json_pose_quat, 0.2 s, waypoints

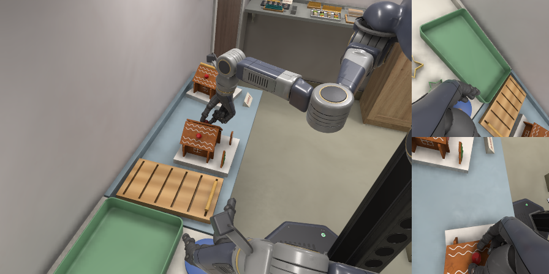R 531 -158 110, 56 26 -78, -60 -53 -60, 15, tips 15 26 125, 15 68 125, 6 44 74, -10 40 66, -21 40 59. L 490 315 225, 13 -92 -37, -66 -36 66, 96, tips 15 12 123, 21 -106 124, 4 -106 125, -13 -107 122, -28 -104 102. Base. Camera 492 633 722, 4 -75 -66, -99 -10 5
{"right": {"position": [0.531, -0.158, 0.110], "rotation": [0.256, -0.849, 0.414, -0.206], "gripper": 0.015, "thumb": [0.015, 0.026, 0.125], "index": [0.015, 0.068, 0.125], "middle": [0.006, 0.044, 0.074], "ring": [-0.010, 0.040, 0.066], "little": [-0.021, 0.040, 0.059]}, "left": {"position": [0.490, 0.315, 0.225], "rotation": [0.503, 0.786, -0.258, 0.249], "gripper": 0.096, "thumb": [0.015, 0.012, 0.123], "index": [0.021, -0.106, 0.124], "middle": [0.004, -0.106, 0.125], "ring": [-0.013, -0.107, 0.122], "little": [-0.028, -0.104, 0.102]}, "base": [0.000, 0.000, 0.000]}

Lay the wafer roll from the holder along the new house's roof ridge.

{"right": {"position": [0.528, -0.159, 0.114], "index": [0.015, 0.067, 0.125], "little": [-0.021, 0.039, 0.059]}}
